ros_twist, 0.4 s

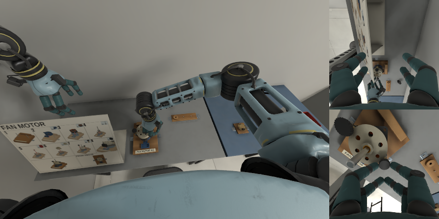R 348 16 910, -6 -6 -100, 71 -70 0, 23, tips 18 -19 131, 19 20 131, -19 8 128, -19 -8 128. L 420 312 1115, 0 0 -100, 100 -3 0, 77, tips 18 47 131, 19 -47 131, -19 -47 131, -19 46 131. Base. Head -8 57. Camera 122 -8 1453, 53 -8 -84, -14 -99 0

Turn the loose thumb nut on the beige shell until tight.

right_twist: {linear: {x: 0.038, y: -0.006, z: 0.000}, angular: {x: 0.00, y: 0.00, z: 2.21}}
right_gripper: {position: 0.026}
right_thumb: {thumb_x: 0.000, thumb_y: -0.001, thumb_z: 0.000}
right_index: {index_x: 0.000, index_y: 0.000, index_z: -0.001}
right_middle: {middle_x: 0.000, middle_y: 0.019, middle_z: 0.006}
right_ring: {ring_x: 0.000, ring_y: -0.021, ring_z: 0.006}
left_twist: {linear: {x: 0.000, y: 0.000, z: 0.000}, angular: {x: 0.00, y: 0.00, z: 0.00}}
left_gripper: {position: 0.077}
left_thumb: {thumb_x: 0.000, thumb_y: 0.000, thumb_z: 0.000}
left_index: {index_x: 0.000, index_y: 0.000, index_z: 0.000}
left_middle: {middle_x: 0.000, middle_y: 0.000, middle_z: 0.000}
left_ring: {ring_x: 0.000, ring_y: 0.000, ring_z: 0.000}
cmd_vel: {linear: {x: 0.000, y: 0.000}, angular: {z: 0.000}}
head: {pan: 0.00, tilt: 0.00}
